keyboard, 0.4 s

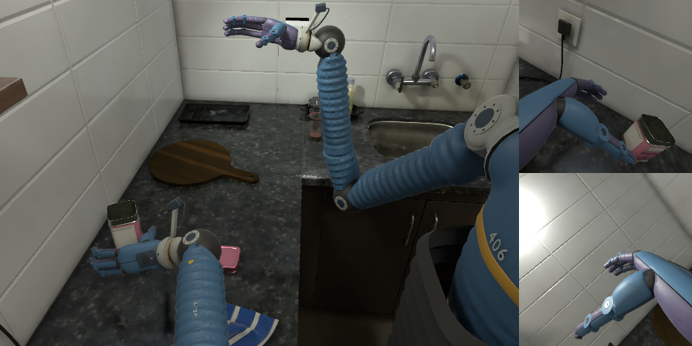R -41 269 1012, -80 -3 -60, -59 -15 79, 116, tips 15 -27 139, 23 111 142, 6 111 142, -11 112 137. L -315 651 669, -52 42 75, 82 0 57, 116, tips 15 27 139, 23 -111 142, 6 -111 142, -11 -112 137. Camera 778, 0 57 82, 100 0 0

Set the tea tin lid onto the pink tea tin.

R> a43 r15 s115 i8 q11 l7
